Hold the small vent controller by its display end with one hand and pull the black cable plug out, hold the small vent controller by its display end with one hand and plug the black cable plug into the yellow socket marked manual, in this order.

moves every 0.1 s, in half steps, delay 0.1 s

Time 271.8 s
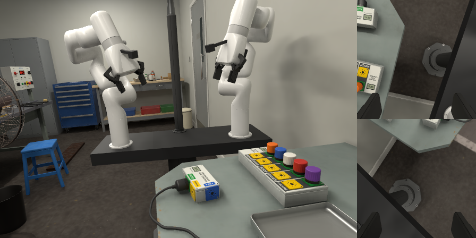C514 R456516450537592486429518432089e379472550 L540515449468595496463492592089e599464551

hold
R502506483499498499500 L491506492500496500500
R505514459497492495500 L478514480497488500500
R510526429497486492500 L462524464496482502500
R513534407494482489500 L452532455493474502500
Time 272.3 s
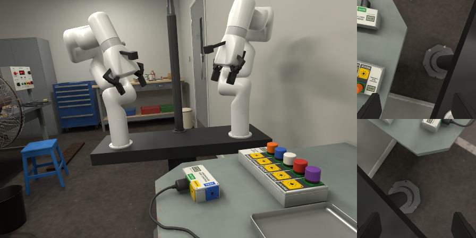C514 R457518445540591486432519429089e380471547 L537517447468595493458493590089e598463550

R515542393492480488500 L446538447493470502500
R515544393492480485500 L443540447492468501500
R516542391490480484500 L444540443490466502500
R517548393489478482500 L444544443490464502500
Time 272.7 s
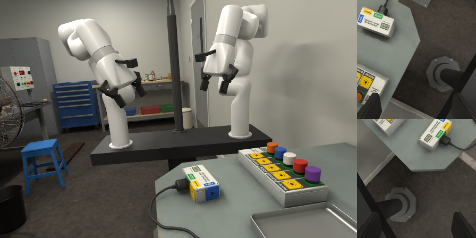C514 R460526424549586489444521420089e387463530 L526524436470594482440496580089e592460544

R516548400489476482500e579482404 L447544445490464502500
R517548408490478484500e625486413 L452540449489464504500
R517540411489478485500e688502420 L454542449487464502500
R522538412488476484500e703532412 L457546449489462501500
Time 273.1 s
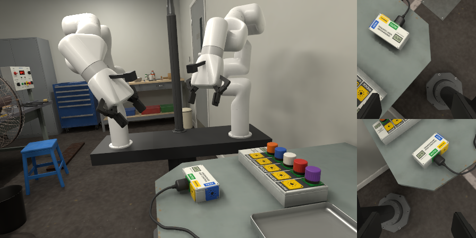C514 R464536404559580494461522411089e406458511 L516533425475592470422499563089e583457535

R524542412487474481460e654556398 L457546449489460501500
R522552421489474479460e594566391 L460546451487460502500
R523552432489474479460e550568398 L465548455489462504500
R520550441490474481473 L469548457489460504500
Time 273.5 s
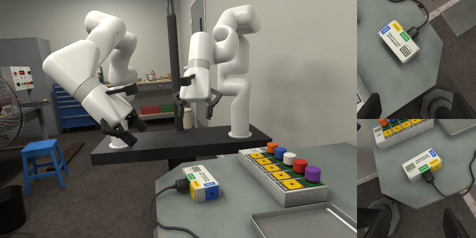C514 R469544388569573499480517403061e438467492 L508542415484590458408502539089e575457524

R519546448490476481500 L472548459487460502500
R521546455492476479500 L478548462489460501500
R525546463492474479500 L484548464490462502500
R522544469490474481500 L487546467490460502500
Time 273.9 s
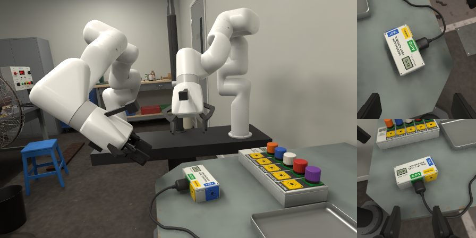C514 R473554377577564508500512401044e442480474 L503552407496586450401503512089e568460511

R523542480489474482500 L493546472490460502500
R523540486490474481500 L493544475489462501500
R522540493492476482500 L500542476489464501500
R517534499492482485500 L499536483492470501500
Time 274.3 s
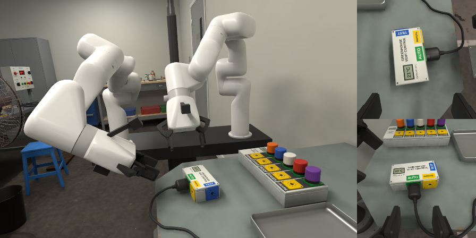C514 R478563373581555519520504402044e439493462 L502562401510583445401501485089e561464502

R511518502494488489500 L502522491494480500500
R506508500 L501510496497490500500
hold
hold
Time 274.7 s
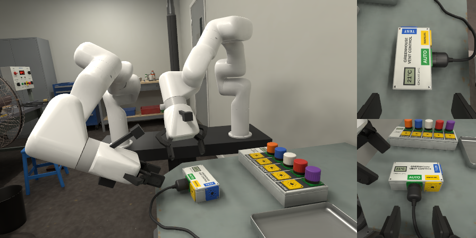C514 R480567373583550524528500404044e437499458 L502566399517581444404500472089e556467498

hold
R519510512500502503500 L508524491499502501500
R538518520e531490517 L517546481
R545524521 L524560473
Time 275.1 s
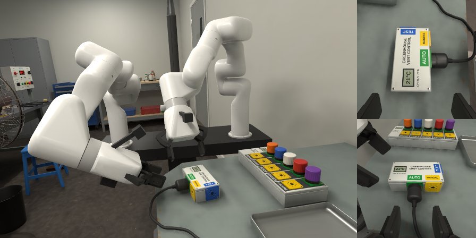C514 R482568375583551523527500404044e437499458 L502568398516581443404500473089e556468498

R529524512 L512546471
R514520505 L503532479
R519516506 L505524486500502500460
R517512505 L504512493500500500460
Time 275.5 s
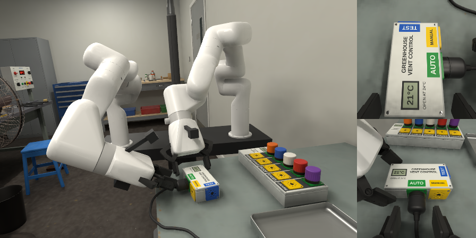C514 R488572377583551523527500404044e442498460 L505578393516581443404500473089e553472492

R510512501 L503504497500500500460
R516514503 L499500501500500500460
R522520506 L499500501500500500490
R519520506 L499500501500500500490
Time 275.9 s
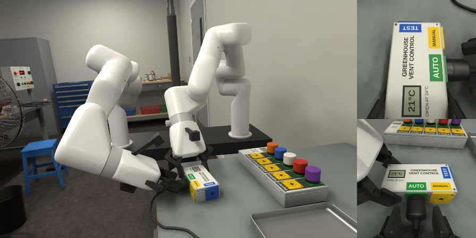C514 R492575378583551523527500404044e443499460 L505578392516581443404500473065e553473491

R513514503 L500500500500500500490
R510508504
R506504502
hold
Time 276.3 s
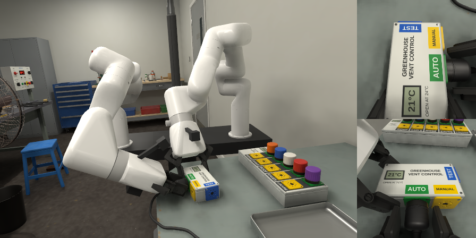C514 R494577379583551523527500404044e444500460 L505578392516581443404500473065e553473491

R499500499500500500460
R499500499500500500460
R500500500500500500460
R500500500
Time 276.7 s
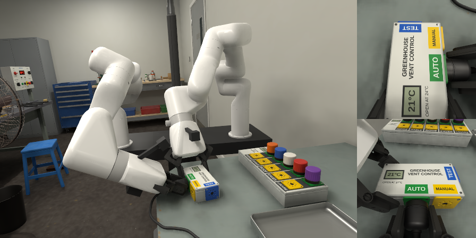C514 R494577379583551523527500404031e444500460 L505578392516581443404500473065e553473491

hold
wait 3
R490496496499502501500 L510500498500498500500
R481492491 L520498499501494499500
R471488485499500504500 L531498495501488496500
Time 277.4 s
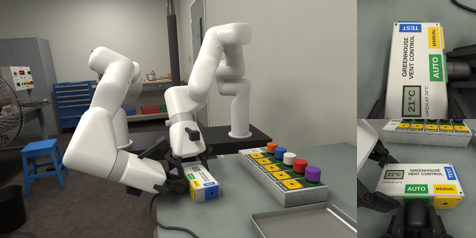C514 R494577379583552523527500404031e444500461 L505578392515581443404500473065e553473491

R462488480 L539500495502486494500
R459488483499510504500 L542500495
R459488485499520504500 L542502495502488494500
R459490483499508504500 L541504496
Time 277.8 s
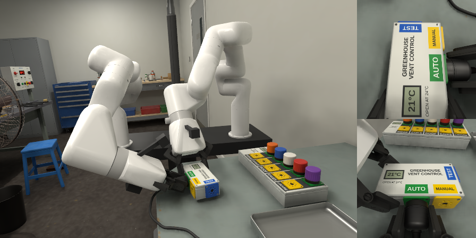C514 R494575379583552522526500403031e444500461 L505576392516581444404500473065e553472492

R458494479499490504500 L539508495
R459498480499500504500e491510489
R458498487497518503500e504478514
R461498484497510503500
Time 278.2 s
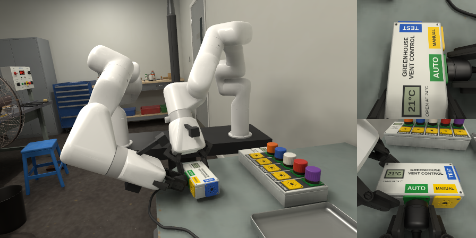C514 R494574378583552523527501404031e444500460 L505575392516581444404500473065e553472492

R458498479499492504500
R459500480499500504500
R458498487499518504500
R459496485499510504500
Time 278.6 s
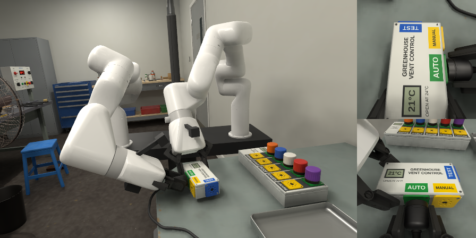C514 R493575378583551523527501404031e444500460 L505575392516581444404500473065e553472492

R458498479499492504500
R459500480499502504500
R458500487497518503500
R459496485497510503500
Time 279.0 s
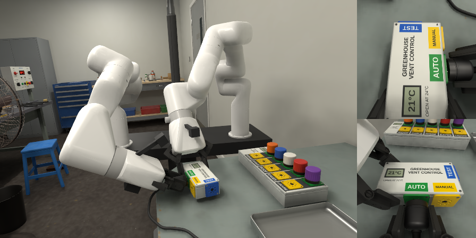C514 R493575378583551523526501403031e444500460 L505575392516581444404500473065e553472492

R458498479499490504500
R481496488500490500500
R509500508501500499500
R500498503500508500500
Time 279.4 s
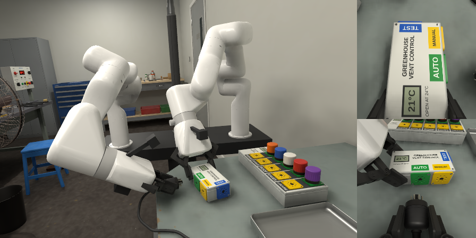C514 R488574376582553524527500404031e441501459 L510577392521581446405502467065e554472491

R494500498499506501500
R501502501
hold
hold
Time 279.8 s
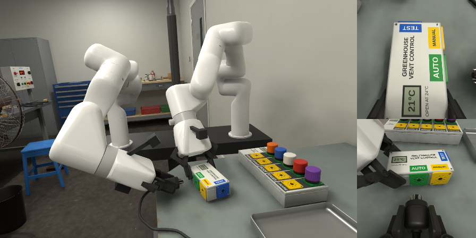C514 R488574376582553520524500403031e442498460 L511577392521581446406503467065e554472492

hold
R499492499509504502500 L500490494496504499500
R496482496517508505500 L502482489491510498500
R495470490527514505500 L503474481489516498500
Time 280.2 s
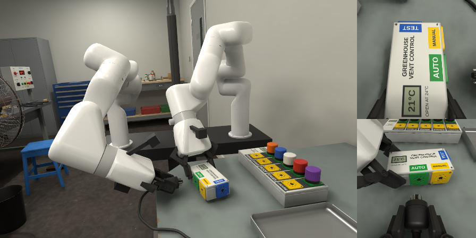C514 R487573376582553521522504403031e442498460 L510576391521580444405502469065e554472492

R493466486532516507500 L503472479489518498500
R496468486536518505500e491512489 L503470476487520497500
R496470486536518502500 L504468474486520498500
R495470482537518501500 L504472477486520498500
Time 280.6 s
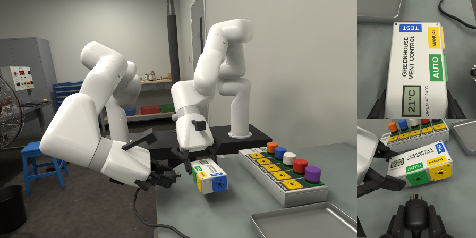C514 R486567373582552523510527404031e440499459 L511570386514575435402502481065e555470493

R494468479535518499500 L503472476486520498500
R496470480537518498500 L500470476484520497500
R496470480537518495500 L504470474484520497500
R492472479535518494500 L503472476487520497500
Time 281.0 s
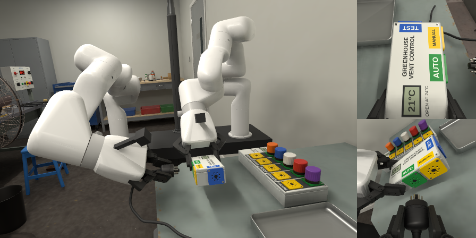C514 R486561369585546525498550414031e436503456 L512565382505567426400503495065e557469494

R492474479536516492500 L506476476487520497500
R496472480535516491500 L503476476487520497500
R494474479536516489500 L503476476486520498500
R496474480535516488500 L501476477486518498500
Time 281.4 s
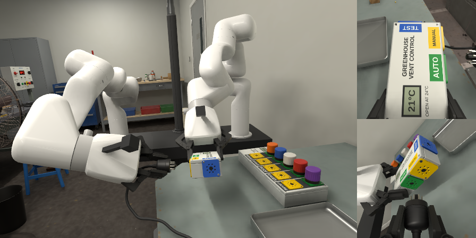C514 R484555365590535525492571430031e430507452 L513560377496560420401506509065e558469493

R496474480535516485500 L503478476487518497500
R496476483533516484500 L504480477487520497500
R496478486534516482500 L504480477486520495500
R498478487534514479500 L504482477486520495500
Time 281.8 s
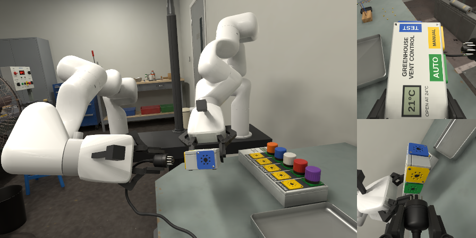C514 R484550361596520521493586450031e425511450 L513555372485553416403509522065e559470491

R499478489533512478500 L501484477487520497500
R499482492533512478500e500500500 L503484476486520498500
R502486494533512478500 L504484477486520498500
R504484496530510476500 L501484477486520498500e541508478
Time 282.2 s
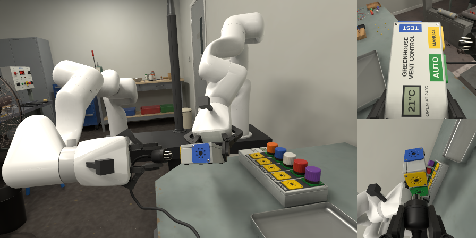C514 R483546359599502515502596472031e424511450 L514552367475545414407514535065e564471488

R505484497529510473500 L499486477484520497500e548510473
R505492497529510473500 L504494477486520495500e562518466
R507492498527508473500 L500496479487522497500e589530456
R505494497521506476500 L502496480489518498500e601540456
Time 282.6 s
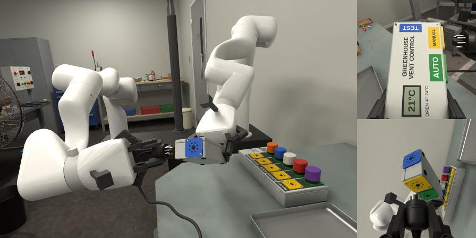C514 R485544359598482507519598492031e424510450 L514550363464538415414521546065e573473483

R505498497517506481500 L505490483490514502500e595542462
R506498500512504487500 L501486490492510503500e571536474
R503498500508502491500 L501492493494506500500e543526485
R503496497 L500500497497504500500e522516490
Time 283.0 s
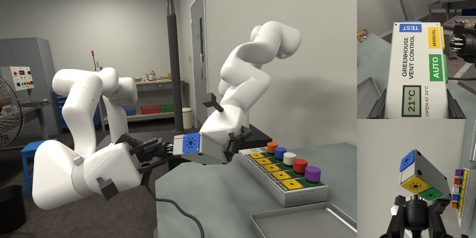C514 R486543358595469501531595502031e424510450 L515548360457533416418524551065e590480476

R507498495
R507498495
R505500497
R503500497
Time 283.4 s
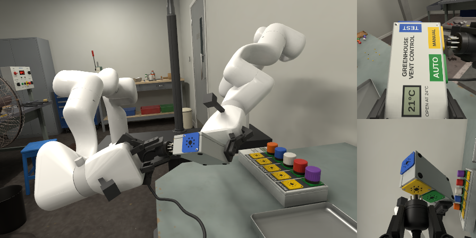C514 R487542357595468500532595503031e424511450 L515549359456533416418524552065e593482475

hold
hold
hold
R503498500
R505498497500500503500
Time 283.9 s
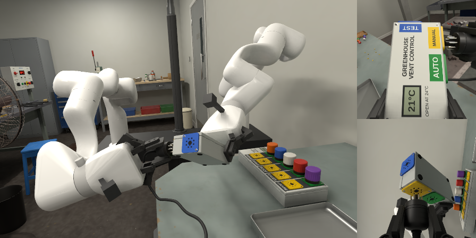C514 R487543357595468500532595503031e424511450 L515549360456533416418525552065e593482475

R507496495
R507496495
R507498495 L499500501
R508498497 L497500503500502500500
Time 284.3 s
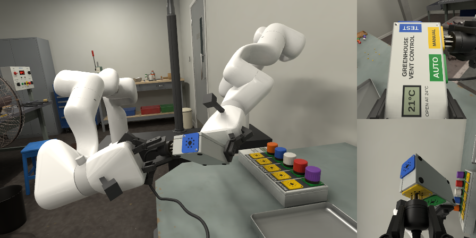C514 R488542356595470500530595503031e424511450 L515549360456533416418525552065e593482475

R510494498 L493502505500504500500e511510494
R511492496499500499500 L489504506501506499500e514512493
R510494498 Le508510494
hold
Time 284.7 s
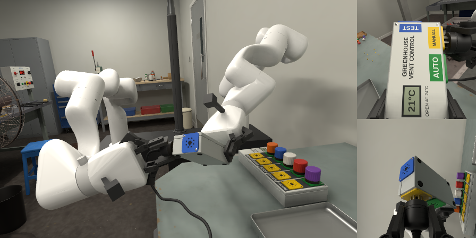C514 R489542355595469500530595503031e425512450 L515549359455533417419524553065e594483474

hold
L489502509
hold
R510492501 L485504511501506496500
R517490499 L478506516501510496500e501506496
R520486499498502496500 L473508519501512493500e504510493
R525484498494502492500 L468510525502516494500e505512491
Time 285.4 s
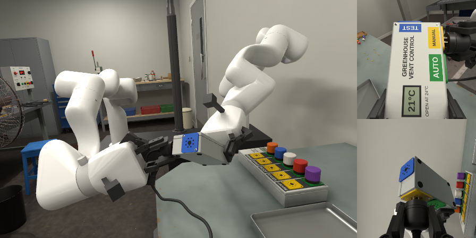C514 R490542355595469500531595503031e425512450 L515549360455533417419525553065e595484474

R524482500497500497500 L462512528502516494500e502510491
R524478500505496510500 L462512528502516494500e498508493
R521478500503496508500 Le493506493
R526484501491500489500
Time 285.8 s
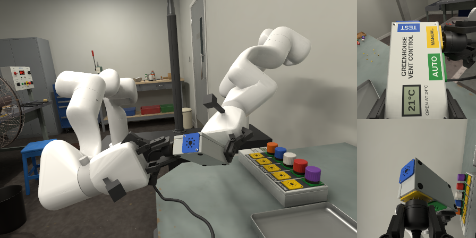C514 R490541355596470499530595504031e425511450 L515549360455532417419525553065e597485473

R524492503492500485500
R521486503503498503500
R520476502503496508500
R526482501494500492500
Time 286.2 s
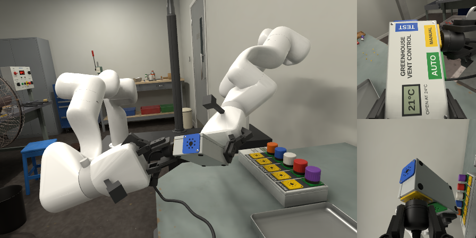C514 R490542355595469499531595503031e425512450 L514550360455533417420525554066e597485473

R526494501493500486500
R523486501503496503500
R520474502
R524484503494500492500
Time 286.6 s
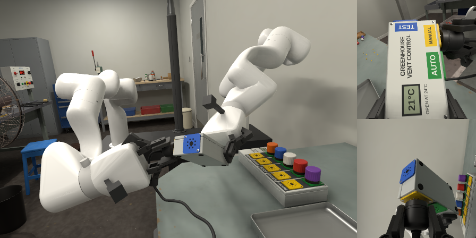C514 R491541355595469499531595503031e425513450 L515549360455533417420525554066e597485473

hold
R523486501503498503500
R520476502503496508500
R524484503494500492500
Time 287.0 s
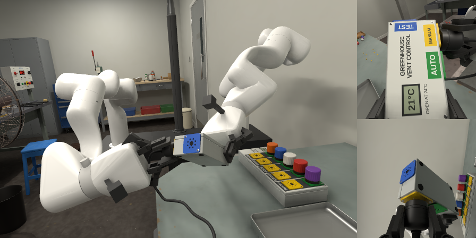C514 R491541355595469499531595503031e425513450 L515550360455533417420526554066e597485473

R526494501493500486500
R524486503503496503500
hold
R524484503494500492500
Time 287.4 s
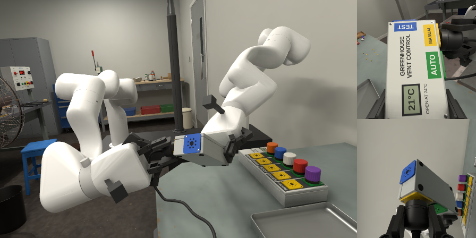C514 R491541354595469499531595503031e425513449 L515549360455533417420526554066e597485473

hold
R524486503503498503500
R520476502503496508500
R524484503494500492500
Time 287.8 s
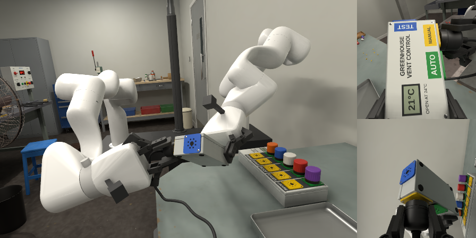C514 R491541354595469499531595503031e425513450 L515550360455533417420526554066e597485473

R526494501493500486500
R523486501502498504500
hold
R521484503497500497500
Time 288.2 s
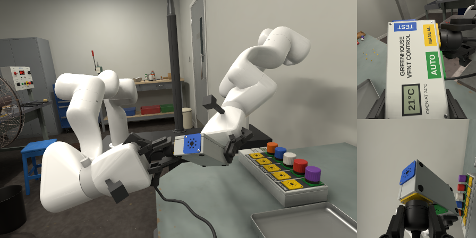C514 R491541354595469499531595503031e424513449 L515549360455533417420526554066e597485473

R524496503493500486500
R521490503497500492500
R517484502500498500500 L471502517503512497500
R510492504 L484500510503504500500e507510495
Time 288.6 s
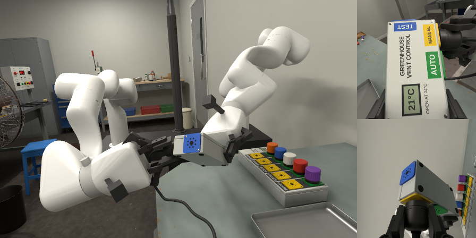C514 R491541354595468499532595502031e424513449 L515549360455533417420526554066e597485473

R504502501500498500500 L499498499501498501500e515512495
R499506501500500500500 L509494490499494501500e521514494
R497506500 L512492487497494503500e517512496
R500506500 L507498495499498501500e510508498
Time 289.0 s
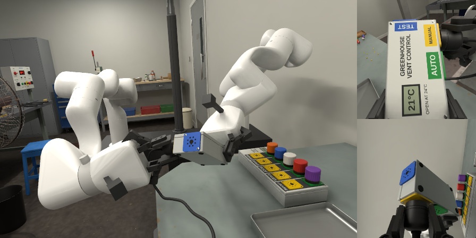C514 R491541354595469499531595502031e424513449 L514549360456533416418524553066e599487473

R501502501 L501496499499500501500e504504498
Le501502499
R499502501 L499498499
hold
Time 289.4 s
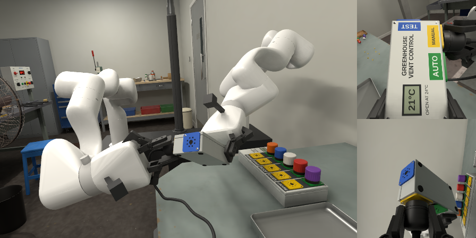C514 R491541354595469499531595502031e424512450 L515549360456533416418524552065e600487473

hold
R506496502 L486502509501508496500e504506496
R512490505499500499500 L476504519504516493500e502510494
R519486503497500495500 L466508526504518493500e502512491
R523482501494500495500 L459510531504518493500e499510492
